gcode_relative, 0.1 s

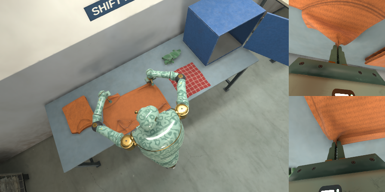R 592 -220 42, 10 1 -99, 0 100 1, 4. L 686 259 81, 43 -1 -90, -1 100 -1, 3. Base. Camera -148 79 1547, 39 -10 -92, -48 -87 -11

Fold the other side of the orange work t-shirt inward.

T1 G91 G1 X-4.4 Y-0.5 Z4.1 A-0.2 B-1.3 C0.0 S1.5
T2 G91 G1 X-9.9 Y0.3 Z9.8 A0.0 B-0.3 C0.0 S0.8
